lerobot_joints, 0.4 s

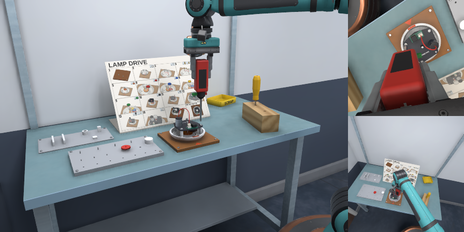R joints 9 -8 100 0 88 55, 567 -83 241, 0 0 -100, 90 44 0, 42. Base. Camera 369 840 410, 29 -90 -32, -95 -30 -3
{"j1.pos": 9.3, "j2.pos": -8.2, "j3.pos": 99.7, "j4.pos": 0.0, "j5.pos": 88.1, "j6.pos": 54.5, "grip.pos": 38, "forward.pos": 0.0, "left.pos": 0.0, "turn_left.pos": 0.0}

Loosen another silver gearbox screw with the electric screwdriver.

{"j1.pos": 9.3, "j2.pos": -8.3, "j3.pos": 101.3, "j4.pos": 0.0, "j5.pos": 86.6, "j6.pos": 54.5, "grip.pos": 1, "forward.pos": 0.0, "left.pos": 0.0, "turn_left.pos": 0.0}
